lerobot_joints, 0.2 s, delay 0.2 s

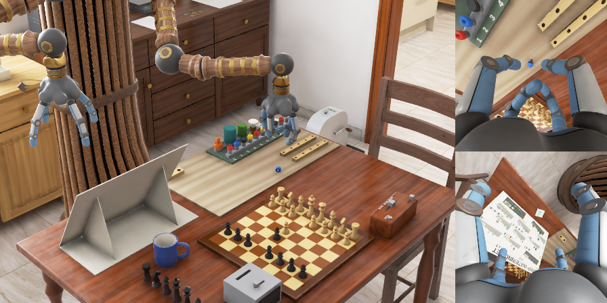R joints 96 78 -90 129 80 -97 -58, 450 -498 1089, 0 0 -100, 0 100 0, 195, tips 0 -110 179, 109 0 179, 0 109 179, -109 0 179. L joints -45 50 74 84 -48 -98 -118, 733 200 892, 0 0 -100, -4 100 0, 9, tips 0 42 179, 42 0 179, 0 14 141, -42 0 179. Torso joints 447. Base. Camera 2087 -1455 2042, -61 62 -49, 72 70 -1
{"right_j1.pos": 95.8, "right_j2.pos": 77.8, "right_j3.pos": -90.4, "right_j4.pos": 128.6, "right_j5.pos": 80.1, "right_j6.pos": -97.3, "right_j7.pos": -57.7, "right_grip.pos": 100, "right_thumb_x.pos": 0.0, "right_thumb_y.pos": -109.6, "right_thumb_z.pos": 178.9, "right_index_x.pos": 109.4, "right_index_y.pos": 0.0, "right_index_z.pos": 179.0, "right_middle_x.pos": 0.0, "right_middle_y.pos": 109.4, "right_middle_z.pos": 179.0, "right_ring_x.pos": -109.4, "right_ring_y.pos": 0.0, "right_ring_z.pos": 179.0, "left_j1.pos": -44.8, "left_j2.pos": 50.4, "left_j3.pos": 74.4, "left_j4.pos": 83.9, "left_j5.pos": -48.3, "left_j6.pos": -97.9, "left_j7.pos": -118.1, "left_grip.pos": 5, "left_thumb_x.pos": 0.0, "left_thumb_y.pos": 42.3, "left_thumb_z.pos": 179.3, "left_index_x.pos": 42.2, "left_index_y.pos": 0.1, "left_index_z.pos": 179.0, "left_middle_x.pos": 0.1, "left_middle_y.pos": 13.6, "left_middle_z.pos": 140.8, "left_ring_x.pos": -42.0, "left_ring_y.pos": 0.1, "left_ring_z.pos": 179.0, "t1.pos": 446.7, "forward.pos": 0.0, "left.pos": 0.0, "turn_left.pos": 0.0}

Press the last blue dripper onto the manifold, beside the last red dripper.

{"right_j1.pos": 95.8, "right_j2.pos": 77.8, "right_j3.pos": -90.4, "right_j4.pos": 128.6, "right_j5.pos": 80.1, "right_j6.pos": -97.3, "right_j7.pos": -57.7, "right_grip.pos": 100, "right_thumb_x.pos": 0.0, "right_thumb_y.pos": -109.6, "right_thumb_z.pos": 178.9, "right_index_x.pos": 109.4, "right_index_y.pos": 0.0, "right_index_z.pos": 179.0, "right_middle_x.pos": 0.0, "right_middle_y.pos": 109.4, "right_middle_z.pos": 179.0, "right_ring_x.pos": -109.4, "right_ring_y.pos": 0.0, "right_ring_z.pos": 179.0, "left_j1.pos": -44.8, "left_j2.pos": 50.4, "left_j3.pos": 74.5, "left_j4.pos": 83.8, "left_j5.pos": -48.3, "left_j6.pos": -97.9, "left_j7.pos": -118.1, "left_grip.pos": 9, "left_thumb_x.pos": 0.0, "left_thumb_y.pos": 42.4, "left_thumb_z.pos": 179.3, "left_index_x.pos": 42.4, "left_index_y.pos": 0.1, "left_index_z.pos": 179.0, "left_middle_x.pos": 0.1, "left_middle_y.pos": 4.6, "left_middle_z.pos": 152.3, "left_ring_x.pos": -42.4, "left_ring_y.pos": 0.1, "left_ring_z.pos": 179.2, "t1.pos": 446.7, "forward.pos": 0.0, "left.pos": 0.0, "turn_left.pos": 0.0}
